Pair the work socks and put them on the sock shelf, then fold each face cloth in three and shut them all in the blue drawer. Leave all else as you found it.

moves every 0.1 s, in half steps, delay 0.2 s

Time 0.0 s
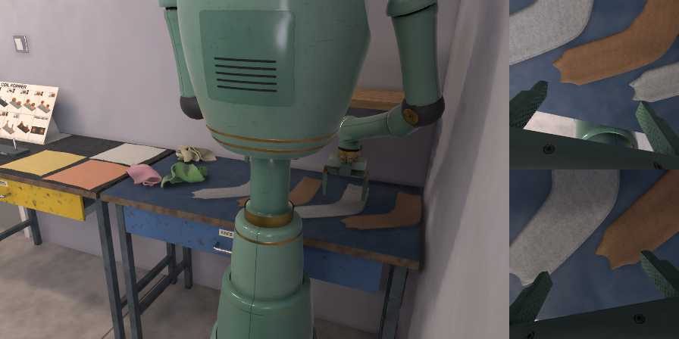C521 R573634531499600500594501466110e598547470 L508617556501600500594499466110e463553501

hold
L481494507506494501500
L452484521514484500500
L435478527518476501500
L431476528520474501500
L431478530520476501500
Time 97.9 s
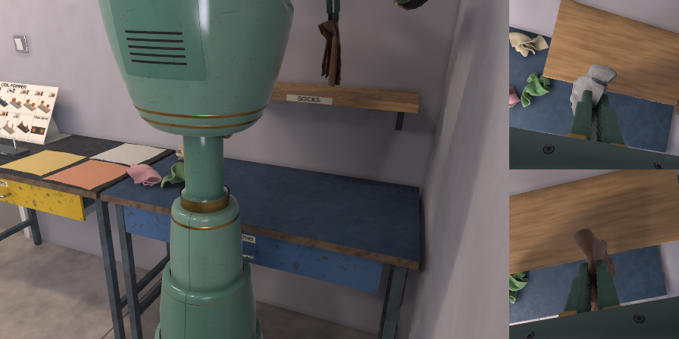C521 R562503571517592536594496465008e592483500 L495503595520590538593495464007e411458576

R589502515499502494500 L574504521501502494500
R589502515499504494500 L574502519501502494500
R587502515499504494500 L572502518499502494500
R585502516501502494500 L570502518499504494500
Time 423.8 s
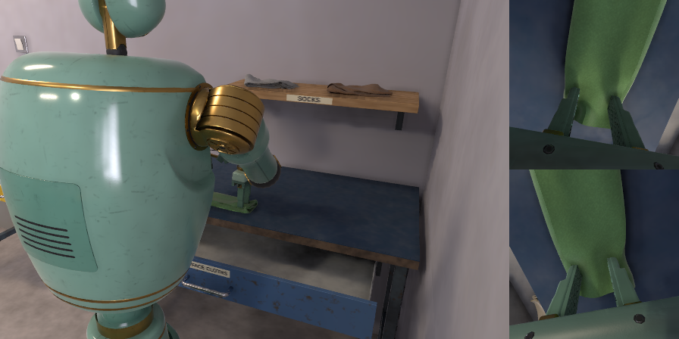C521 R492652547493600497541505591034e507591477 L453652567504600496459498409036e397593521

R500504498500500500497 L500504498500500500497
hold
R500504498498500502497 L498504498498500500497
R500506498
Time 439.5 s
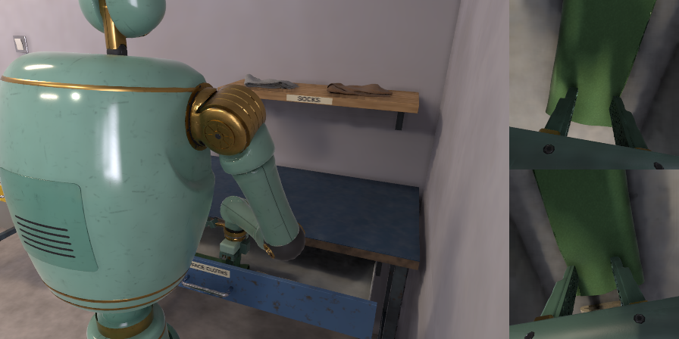C521 R486686498496600501537501593041e519615434 L445686516504600497463499407040e376616494

L500504500
R500502500 L500504500
R500504500
L500502500
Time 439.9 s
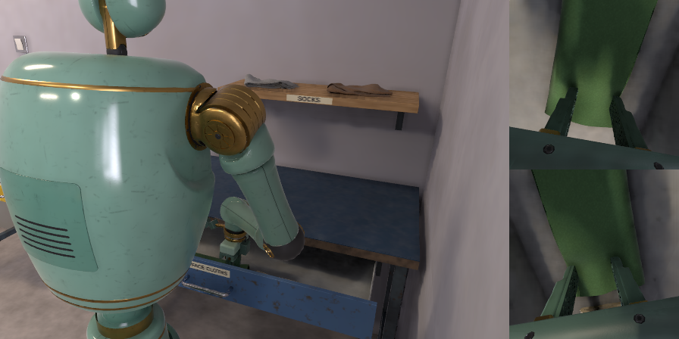C521 R486687498496600501537500593041e518615434 L445687516504600497463499407040e376616494

R498502500500500500497 L500504500500502500497
hold
R500502498500500500497 L500502498500500500497
hold
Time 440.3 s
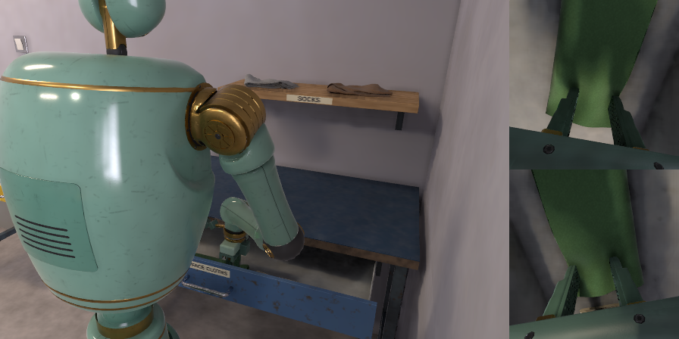C521 R486687498496600501537500593038e518615434 L445688516504600497463499407038e376616494

R500504500500500500497 L498502500500500500497
hold
R500502498498500500497 L500504500500500500497
hold
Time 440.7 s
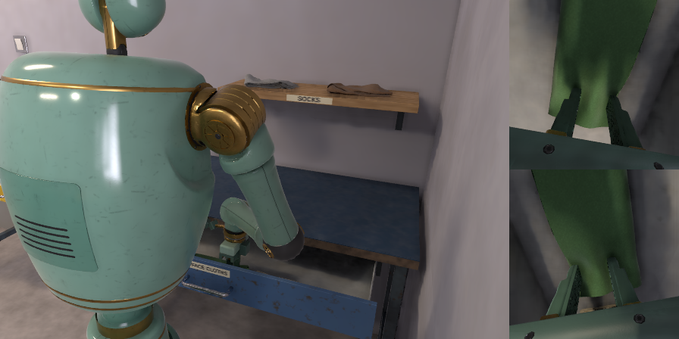C521 R486687498496600501537500593033e518615434 L445688516504600497463499407032e376616494

R500504500
hold
R500504500500500500497 L498504500500500500497
hold
R500502498500500500497 L498502498500500500497
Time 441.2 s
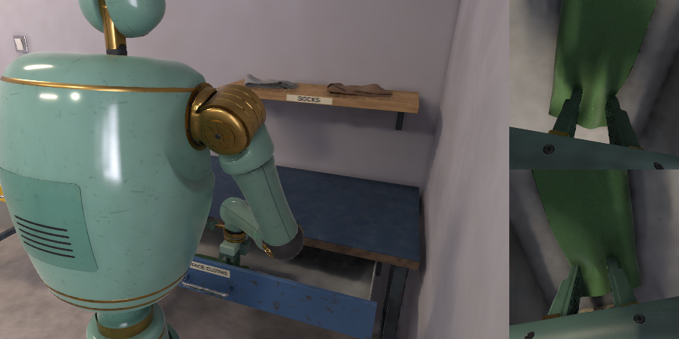C521 R486688498496600501536501593031e518615434 L445688516504600497463499407030e376616494

hold
R500504498500500500497 L500504500500500500497
hold
R500504500500502500497 L498504500500500502497
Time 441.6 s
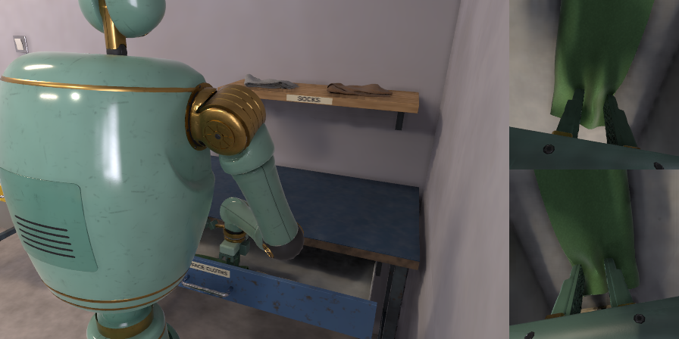C521 R486687498496600501536501593026e518615434 L445688516504600497463499407025e376616494

hold
R502504498500500500497 L498504500500500500500
hold
R500504498500500500497 L498504500500500500497
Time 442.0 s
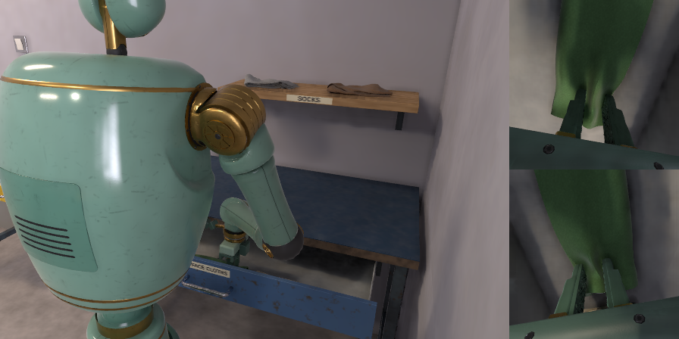C521 R486688498496600501537501593022e518616434 L445688516504600497463498407021e377616494

hold
R502504498498500500497 L498504500500500500497
hold
R500504498500500500497 L498504500500500500497
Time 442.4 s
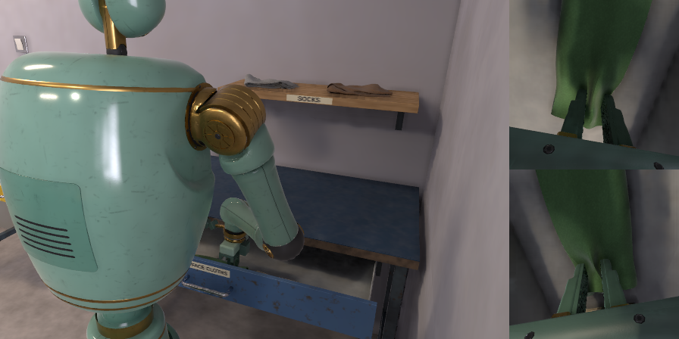C521 R486688498495600502537500593018e518616434 L445688516504600497463499407019e376616494

hold
R502504498500500500497 L498504500500500502497
hold
R502504498498500500497 L498504500500500500497
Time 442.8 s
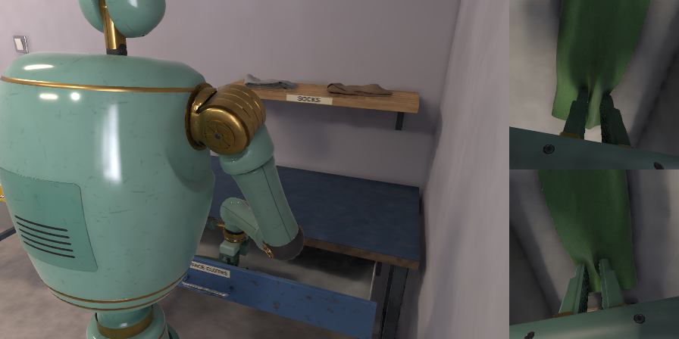C521 R486687498495600501537500593015e518615434 L445688516505600497463499407016e376616494

hold
R500504498500500498497 L498504500500500500497
hold
R502504498500500500497 L498504500500500502497
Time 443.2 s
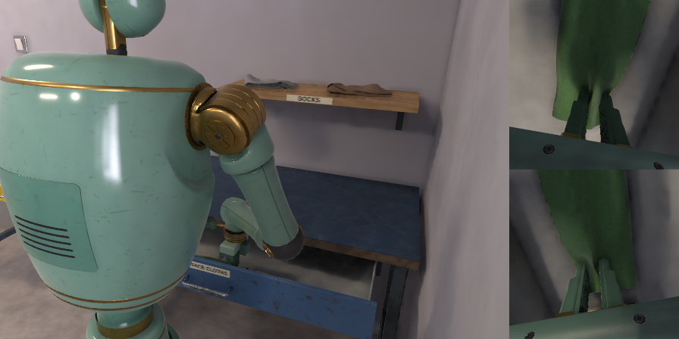C521 R486687498495600501537501593014e518615434 L445688516505600497463499407015e376616494

hold
R502504498498500500497 L498504500500500500497
hold
R500504500500500500497 L498504500500498500497
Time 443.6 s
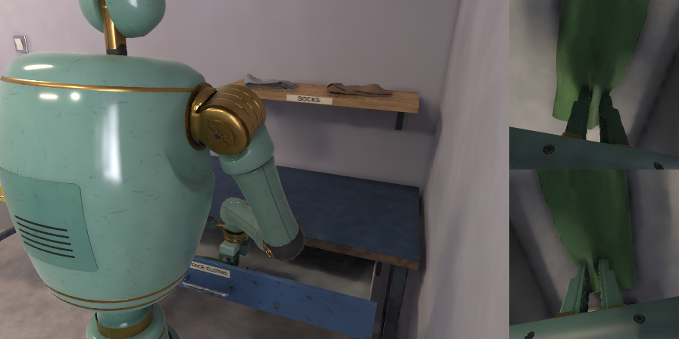C521 R486687498495600502537500593014e518615434 L445688516504600497463498407014e377616494

hold
R502504498498500500497 L498504500500500500497
hold
L498504500500500502497
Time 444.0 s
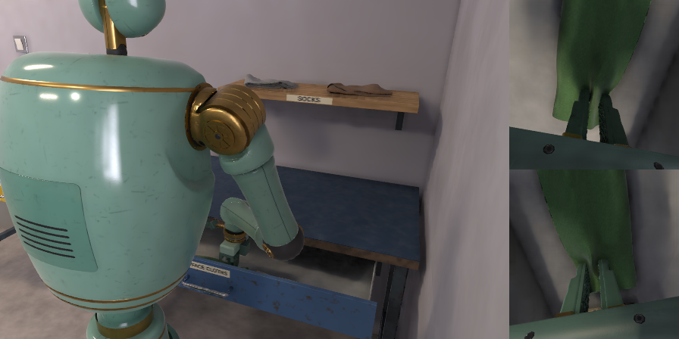C521 R486687498495600501537500593013e518615434 L445688516504600497463499407013e376616494

hold
L498504500500500500497
hold
hold
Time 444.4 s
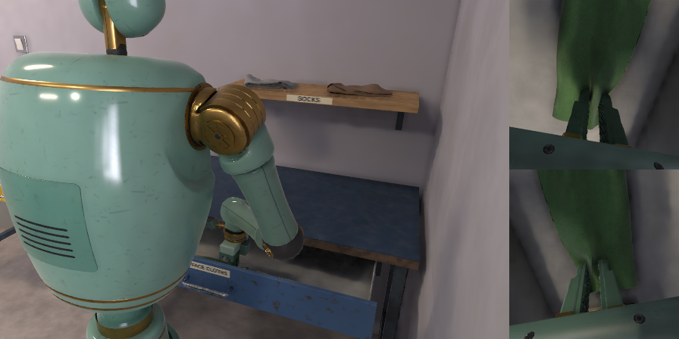C521 R486687498495600501537501593013e518615434 L445688516504600497463498407013e377616494

R502500498 L500498500
R502494498 L500492502
R502490500500500498497 L498490502502500500497
R502486500 L498488502
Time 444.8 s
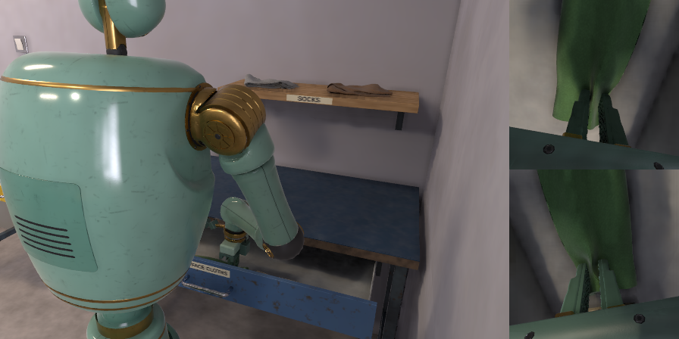C521 R486687498495600501537501593013e518615434 L445687516504600496463498407012e376616494

R500486500500500500497 L500486500500500500497
R500488500 L500486500
R502492500500500500497 L500492500
R500496500
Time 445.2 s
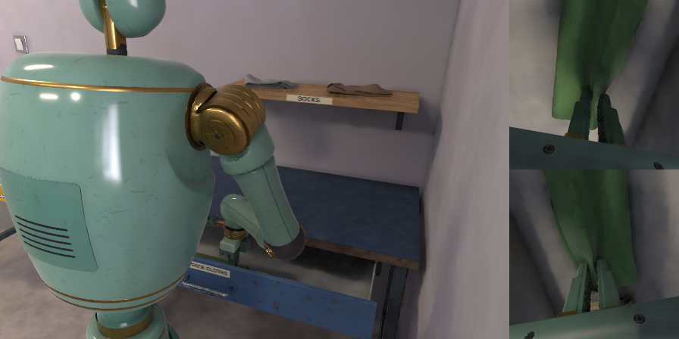C521 R486685498495600501537501593010e519615434 L445685516504600497463499407010e375616494

hold
hold
R502500502 L502498502
R503500507 L503498507
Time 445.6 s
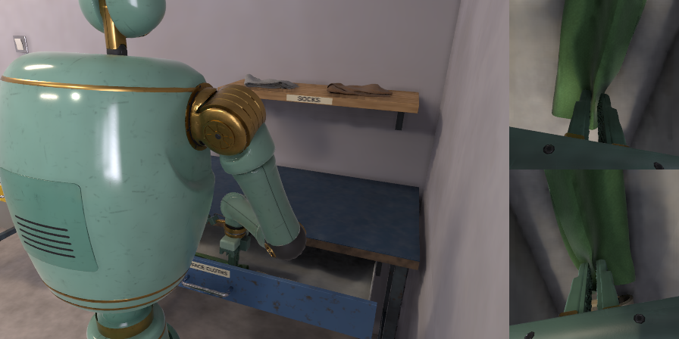C521 R486684499495600501537501593008e519615434 L445684516504600497463499407010e375615495

R503498508 L503500508
R503498508 L503500508
R503502508 L503502508
R503504508 L503504507
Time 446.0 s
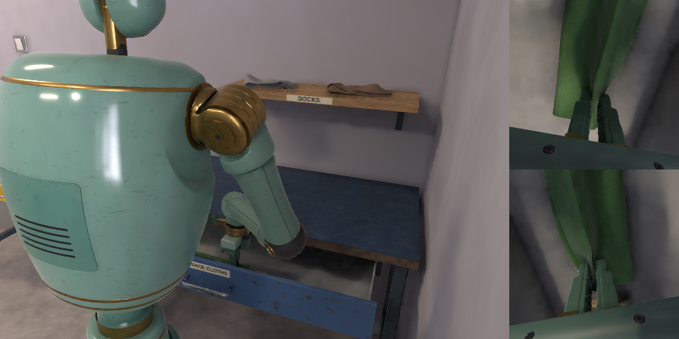C521 R487683500495600501537501593008e519615435 L446684518504600497463499407010e376615495

R503504507 L503504507
R503504507 L503504507
R501506504 L502504502
R500508500 L500506500
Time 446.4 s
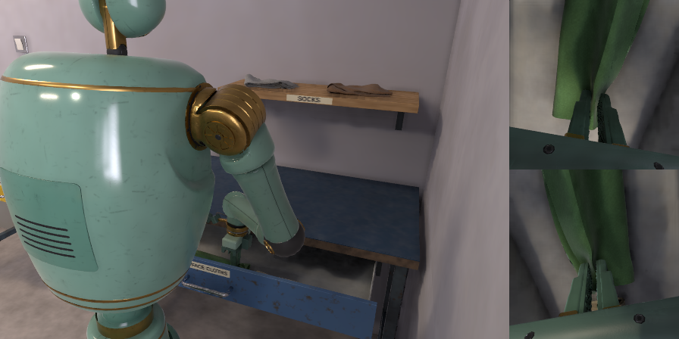C521 R488684502495600501537501593008e519615436 L446685520504600497463499407010e377615496

R500508498 L500508500
R500508498 L502506500
hold
hold
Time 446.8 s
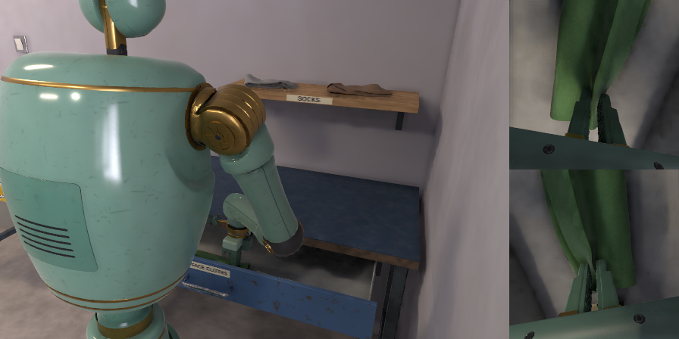C521 R488686502495600501537501593008e518615437 L447686520504600497463499407010e378615496

L498500498
hold
L500500500
hold
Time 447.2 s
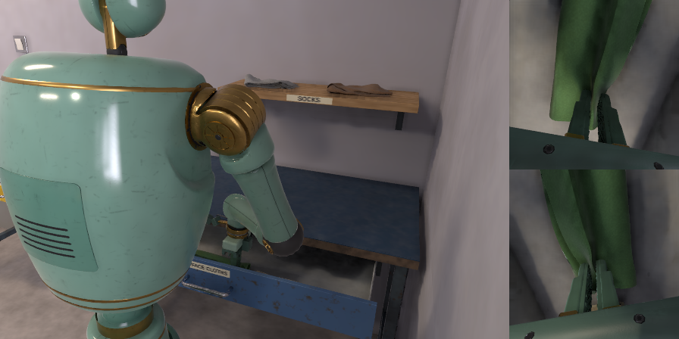C521 R488686502495600501537501593008e518615437 L447686520504600497463499407010e378615496

R500502500 L500504500
R500504500 L500508500
hold
hold
hold
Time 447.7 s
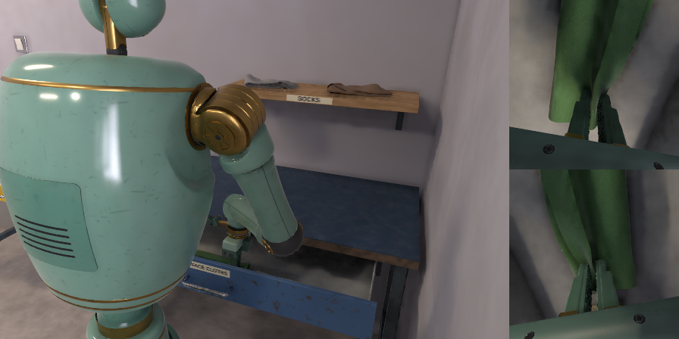C521 R488687502495600501537501593008e518615437 L447687520504600497463499407010e379615496

R500502498500500500506 L498502498500500500505
hold
hold
hold
R500502500500500500505 L500502500500500500505
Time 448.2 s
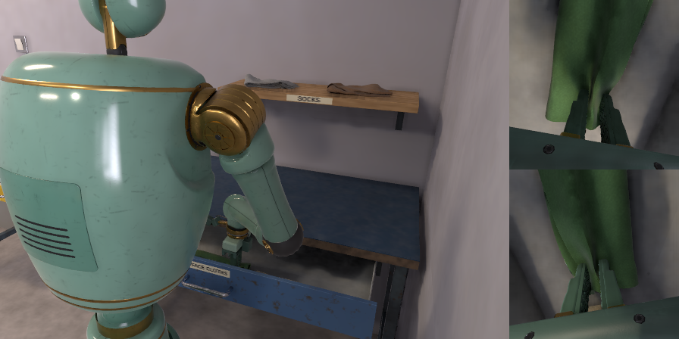C521 R488687502495600501537501593014e518615437 L447687520504600497463499407015e379615496

hold
R500502500500500500506 L500502500500500500505
hold
hold
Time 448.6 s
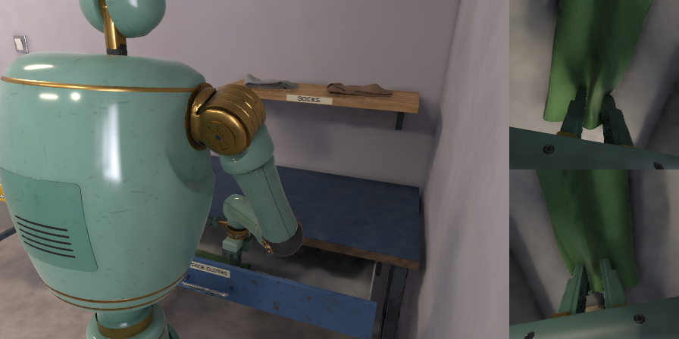C521 R488687502495600501537501593024e518615437 L447687520504600497463499407025e379615496

L498502500
R500502500500500500505 L498502500500500500505
hold
R500502498500500500506 L500502500500498500505
L500504500
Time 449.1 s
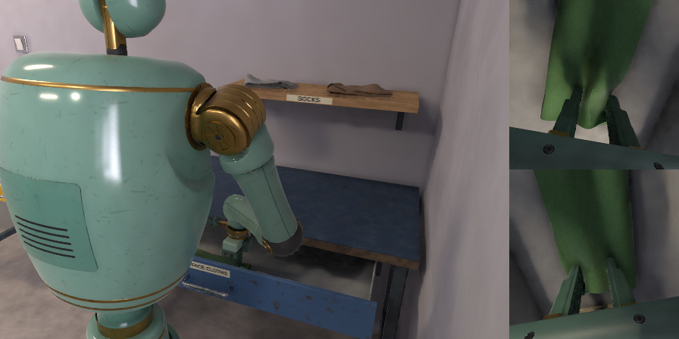C521 R488687502495600501537501593029e518615437 L447688520504600497462499407030e379615496

hold
R500504500
R500504500500500500505 L500502500500502502505
hold
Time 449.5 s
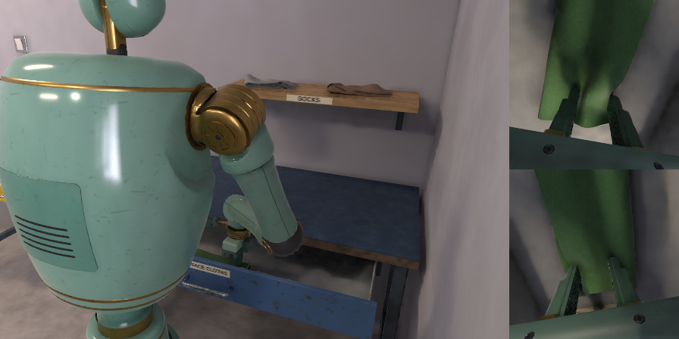C521 R488687502495600501537501593035e518615437 L447688520504600497463499407035e379615496

R500502498500500500506 L500502500500500500506
hold
hold
hold
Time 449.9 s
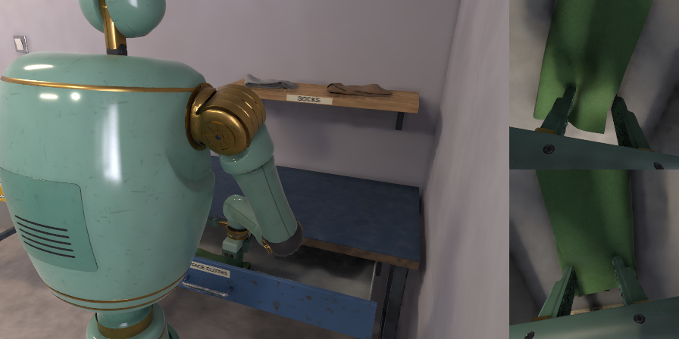C521 R488687502495600501537501593045e518615437 L447688520504600497463499407045e379615496

R500504498
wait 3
R501492496 L498492498
R501484496 L498484498
R499478496 L498480498
R499474496 L500474498
